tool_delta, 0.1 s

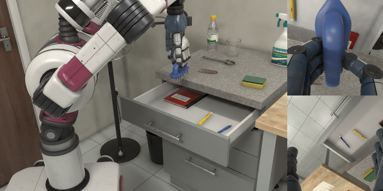R 95 388 1099, 0 100 0, -3 0 100, 126, tips 0 -75 145, 23 74 147, 0 74 147, -23 74 147. L 133 557 1405, 0 100 0, -86 0 51, 4, tips 0 11 144, 23 -10 146, 0 -10 147, -23 -10 146. Camera 1518, -3 45 89, 100 7 0

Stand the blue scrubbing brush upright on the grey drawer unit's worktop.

R500500500 L447510500500500500499t500500500m500501500r500500500
